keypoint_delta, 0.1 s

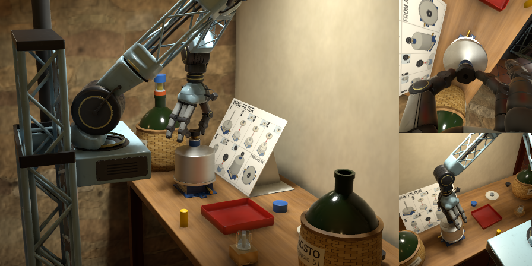R -18 548 1997, -1 100 1, -73 0 -68, 40, tips 0 -33 176, 30 96 176, 0 31 178, -30 95 177. Camera 774, 0 27 96, 100 0 0

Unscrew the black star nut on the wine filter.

R501499498474500503526501502t500508497i500500500m500485496r500500500
